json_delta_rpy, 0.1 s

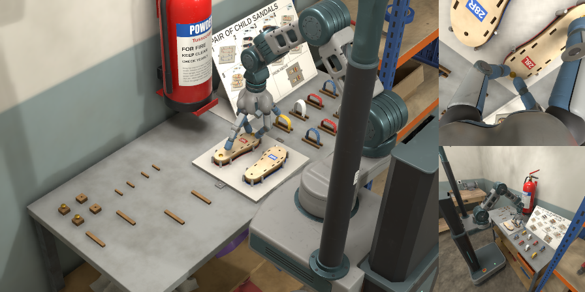R 450 -198 54, 0 0 -100, 100 -1 0, 15, tips 0 -17 157, 116 0 145, 0 17 157, -116 0 145. Base. Camera -504 1022 1263, 52 -58 -63, -74 -67 0

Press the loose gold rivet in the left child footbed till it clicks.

{"arm": {"position": {"x": -0.1, "y": 0.0, "z": 0.9}, "grip": 0.14, "thumb": {"thumb_x": 0.0, "thumb_y": -5.3, "thumb_z": 0.0}, "index": {"index_x": 4.0, "index_y": 0.0, "index_z": -2.9}, "middle": {"middle_x": 0.0, "middle_y": 5.2, "middle_z": 0.2}, "ring": {"ring_x": -4.1, "ring_y": 0.0, "ring_z": -2.6}}}
